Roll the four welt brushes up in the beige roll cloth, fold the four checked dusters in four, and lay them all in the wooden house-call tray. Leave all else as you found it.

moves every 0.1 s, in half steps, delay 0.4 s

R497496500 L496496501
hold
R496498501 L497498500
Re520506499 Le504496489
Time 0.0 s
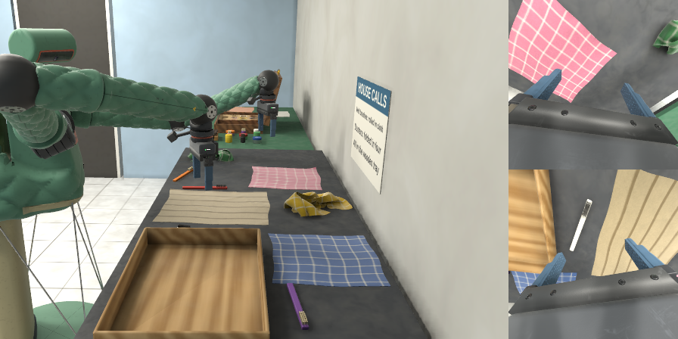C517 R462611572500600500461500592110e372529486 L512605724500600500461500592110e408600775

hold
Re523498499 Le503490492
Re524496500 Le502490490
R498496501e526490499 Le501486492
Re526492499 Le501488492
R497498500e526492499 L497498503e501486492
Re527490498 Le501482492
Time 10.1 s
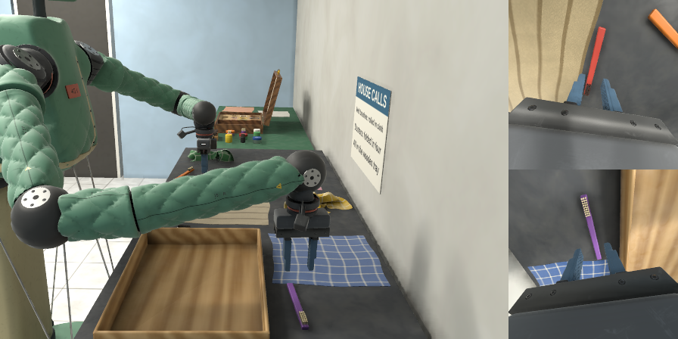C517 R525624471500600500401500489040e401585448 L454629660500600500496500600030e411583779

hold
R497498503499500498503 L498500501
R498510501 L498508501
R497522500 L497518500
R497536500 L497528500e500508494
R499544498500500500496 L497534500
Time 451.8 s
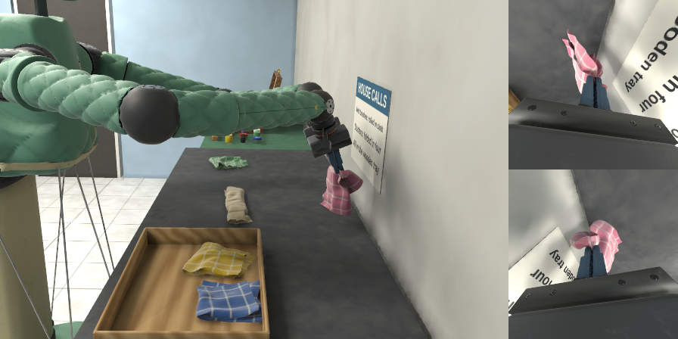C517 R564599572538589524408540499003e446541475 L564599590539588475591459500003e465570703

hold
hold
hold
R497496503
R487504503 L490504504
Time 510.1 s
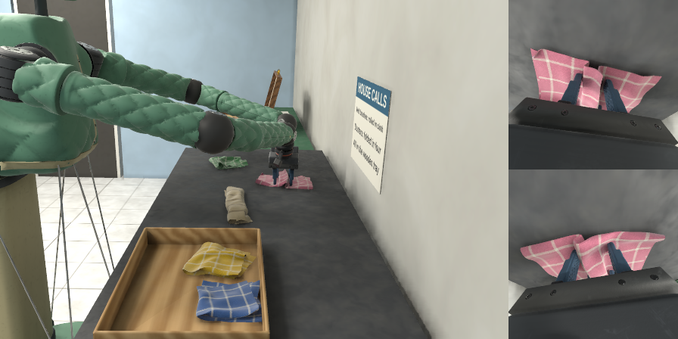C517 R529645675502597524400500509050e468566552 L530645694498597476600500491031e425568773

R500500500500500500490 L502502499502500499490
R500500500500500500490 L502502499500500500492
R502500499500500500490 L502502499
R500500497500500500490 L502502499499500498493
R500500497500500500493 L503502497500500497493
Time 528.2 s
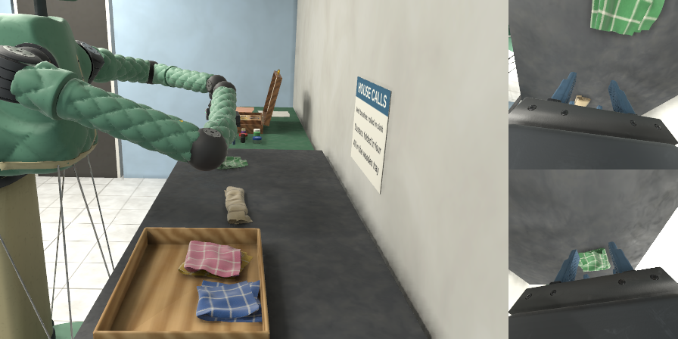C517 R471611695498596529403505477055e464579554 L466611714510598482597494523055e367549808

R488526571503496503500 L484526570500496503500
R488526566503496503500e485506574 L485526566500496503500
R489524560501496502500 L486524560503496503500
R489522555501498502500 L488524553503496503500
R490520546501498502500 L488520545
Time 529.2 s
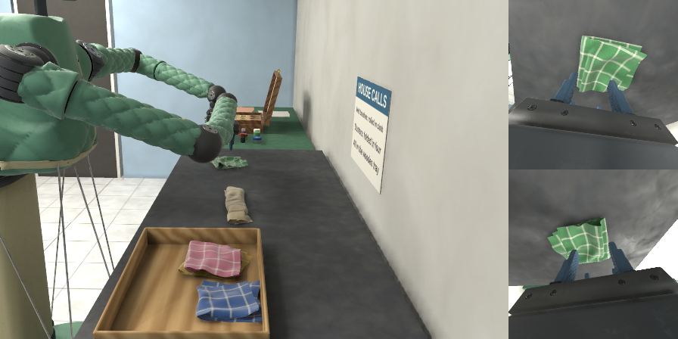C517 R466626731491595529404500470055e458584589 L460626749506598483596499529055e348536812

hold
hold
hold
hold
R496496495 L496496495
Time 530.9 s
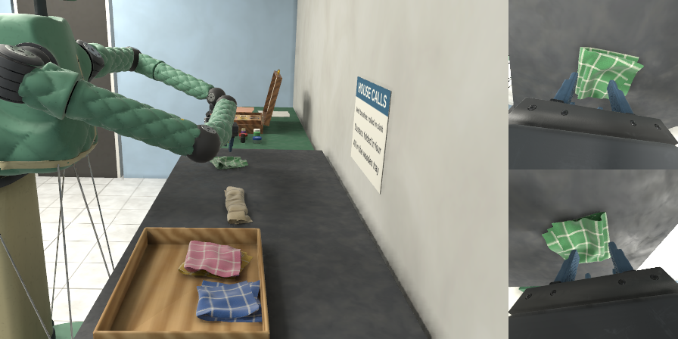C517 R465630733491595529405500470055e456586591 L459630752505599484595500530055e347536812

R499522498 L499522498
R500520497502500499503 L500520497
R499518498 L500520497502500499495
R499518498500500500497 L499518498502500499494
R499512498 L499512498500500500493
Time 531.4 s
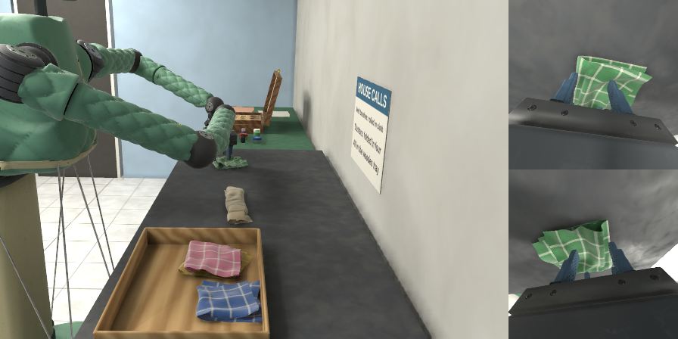C517 R464639733491595529405501469055e454590591 L458639752506598483595499530058e348539812

R499508498 L499508498
R499502498 L499504498
hold
hold
hold
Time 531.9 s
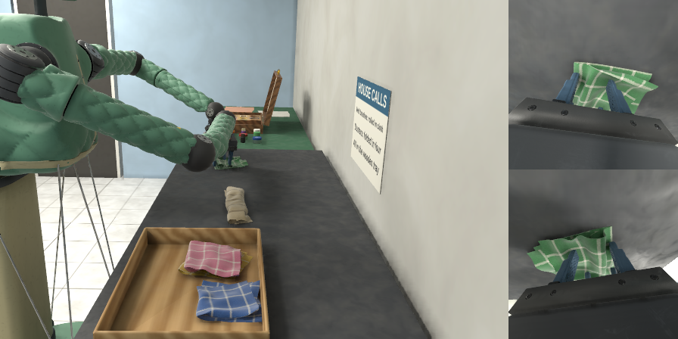C517 R465644734491595530405501469052e453593591 L459645752506598483595499530051e350541811

hold
R502498499500500500505 L499502498502500499503
R503498500500500500510 L500502500502500499505
R504498499 L502500499
R504498499500500500505
R504498499 L500502497
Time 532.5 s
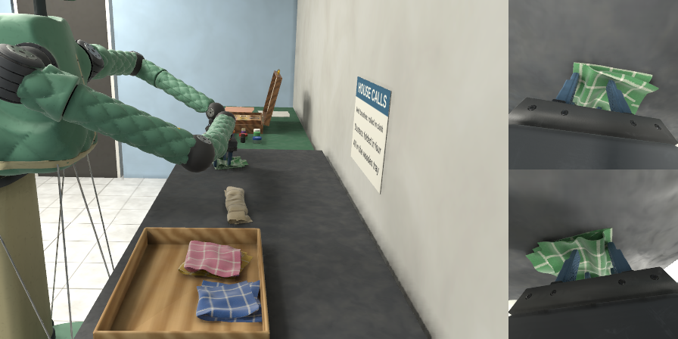C517 R465645734491595530405501469052e453593591 L459645752506598484595499530051e350541811

R506498500500502500505 L502502499500500497504
R506498500e499494514
R504498499500500500505
R504498499 L499502498
R504498499500500500505 L502502499500500500504
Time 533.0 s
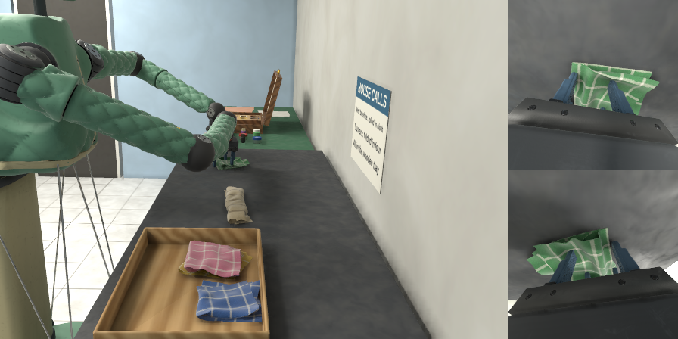C517 R466645734492595530405501469071e453592592 L460645752506598484595499531060e351541811

R506498500
L500500497
R502494499 L499496498
R499490498500500500490 L499494498500500497496
R495488497 L497490497
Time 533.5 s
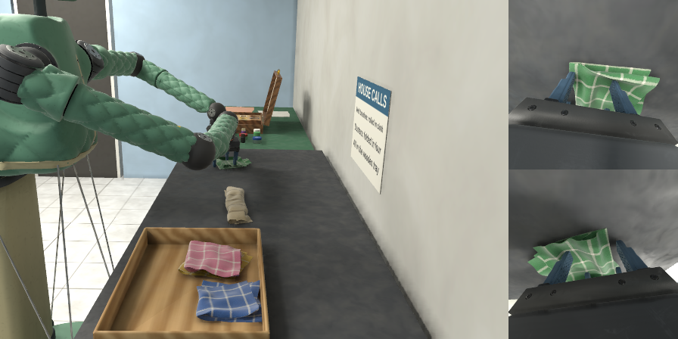C517 R468645735492595530405501469081e453591592 L460645753506598483595500531065e351542811

R490486495500500503481 L496488495500500500495
R489486494 L495486497
R488486495500500500490 L495486497500500500496
R488488495500500500500 L496486498
R490488495 L496486498
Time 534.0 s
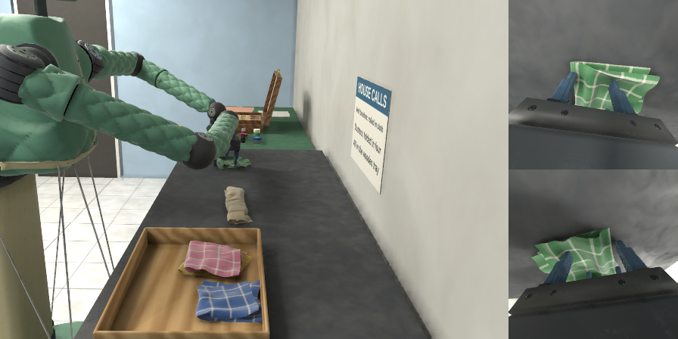C517 R468643734491595530405501469062e454591592 L460644753506598483595499531056e350541811

R495492497
R496494498
hold
hold
R507494502501492502504 L502494499501492502504
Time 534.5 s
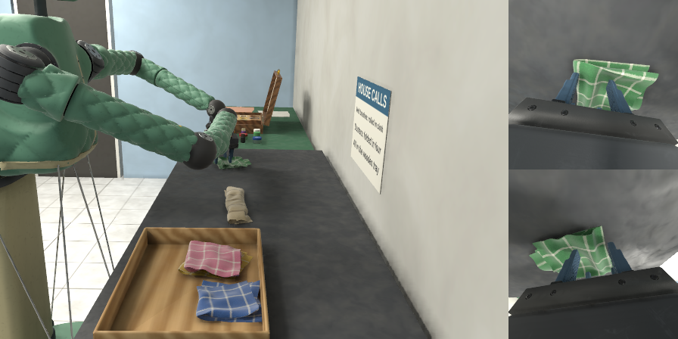C517 R466641734490595530405500469052e454590591 L459641752506598483595500531052e349540811

R515492505501484502500 L506492500503484503500
R519492507503480500500 L507492502504480502500
R514494507503484500500 L507494502503484500500
R508500503502490499500 L503500500
R501504502 L499506498500496500500
R499512498500500500500 L497512497
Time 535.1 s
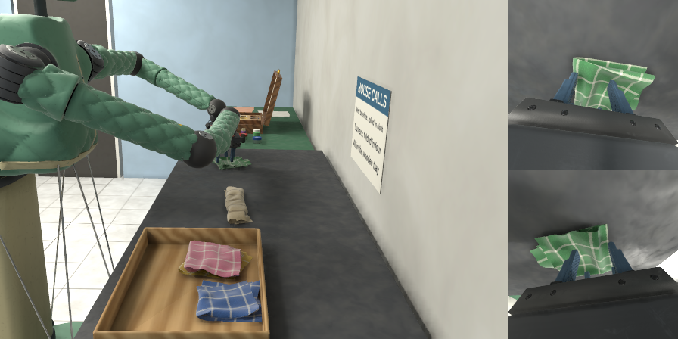C517 R468640735487595529408499461056e454589593 L461641753506599485592500539056e350541811

R497516497 L499516498500500500503
R497516497500500500503 L499516498
R499514498 L497514497500500500494
hold
R497502497500500500497 L496502498
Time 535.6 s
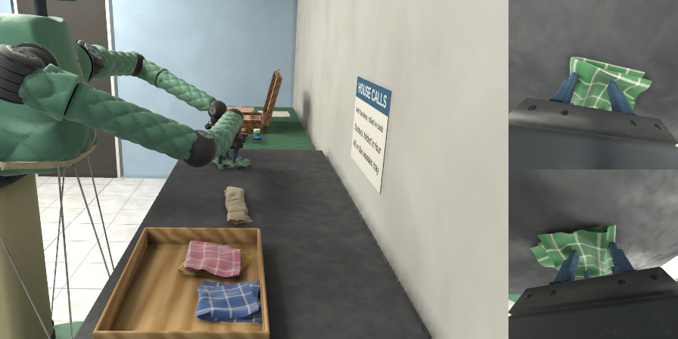C517 R470643736486595529410500457056e453590595 L461643753506599486590500543059e351542811

R499502498
hold
hold
hold
L499502498502500499504
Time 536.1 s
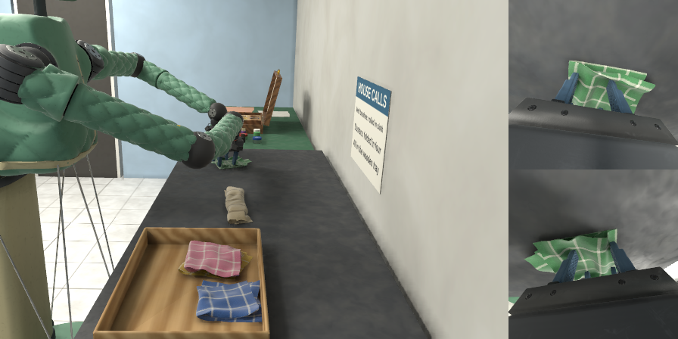C517 R470645736486594530410500457054e453591595 L461645753506599485590501543053e352543811

R497502497500500500495 L499502498502500499495
R499502498 L500502500502500499495
R502502499498500501495 L500502500
R503502500 L503502500502500499495
R503502500500500500495 L504502502e514506498
R503502500 L504502502
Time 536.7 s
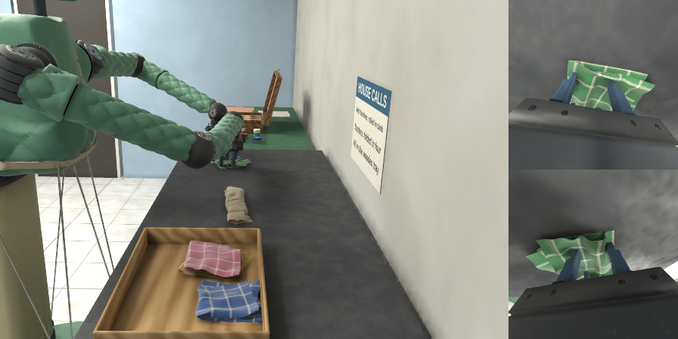C517 R470645736486594530410500457049e453591595 L461645753506599486590501543054e352543811

R504502499500500500495 L504502502502500499495
R504502499 L503502500
R504502499498500501495 L504502502500500500495
R504502499 L504502502
R503502500500500500495 L503502503500500497495
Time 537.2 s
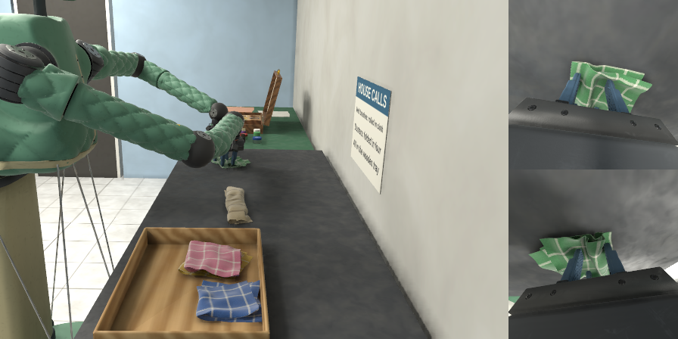C517 R471645737486594530410500457035e452590596 L462645754506599486590501543041e353543811

R504502499 L503502500
R504502499500500500495 L503502500502500499495
R506502500 L504502502
R506502500498502501495 L503502503500500500495
L503502503
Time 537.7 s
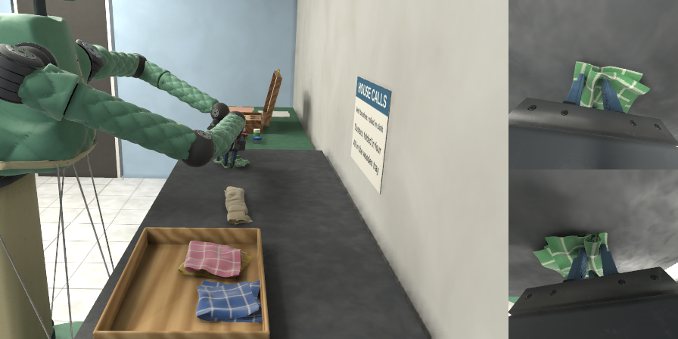C517 R472645737486594530410500456025e452590597 L464645754506599486590501543032e353543811

R503502500500500500495 L504502502502500499495
R504502502 L504502502
R506502500499500498495 L504502502502500499495
R504502499 L504502502
R504502499500500500497 L503502500500500500495
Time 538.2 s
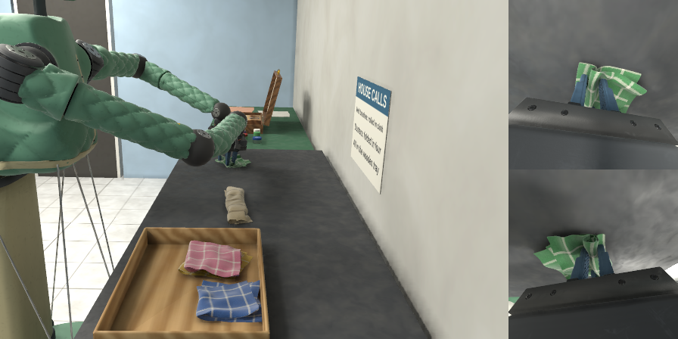C517 R473645738485594529410499457015e452590598 L465645755506599486590501543018e354544811

hold
R503502497500500500497 L500502500502500499497
L499502498
R500502497499502498497 L499502498500502500497
hold
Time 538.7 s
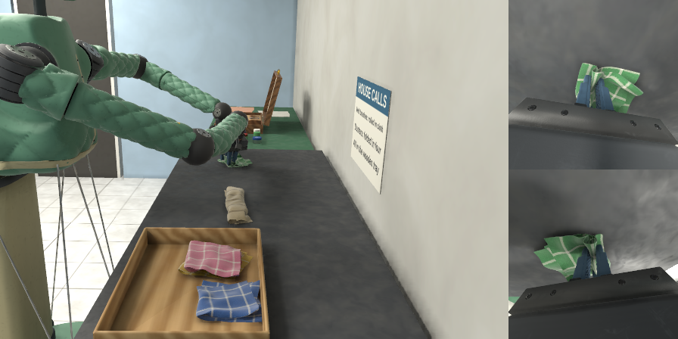C517 R474645738485594529410499456012e452589599 L466645756506599486590501544011e355544810

hold
hold
R502492496500500500497 L496492498
R502480496 L496480498
R500466497e505480512 L497466497
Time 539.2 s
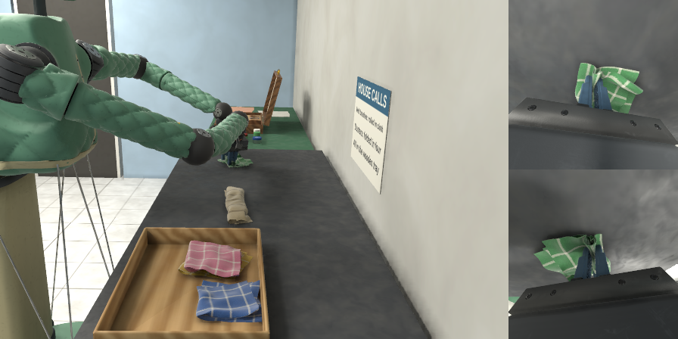C517 R474645739485594529410499457009e452589599 L467645756506599486590501543006e355545810

R497454497 L497454497
R496448495500500497500 L496450498502500499500
R496448495 L497448497
R498448491 L499446493
R500446484500502500500 L502446485499502498500
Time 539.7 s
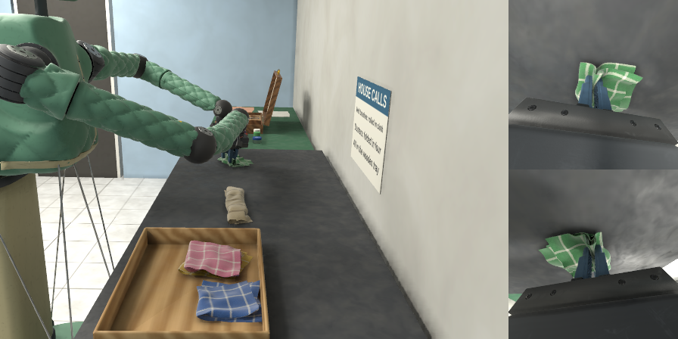C517 R475639738485594529410499457008e454586598 L467640756506599486590501543006e353543811

R502440472500504497500 L503442473500504497500
R503440460500506497500 L504440462502506496500
R504440449502506496500e521476463 L506438452502506496500
R504442444502506496500 L508442445499506496500
R505450442499506496500 L510450444499506496500
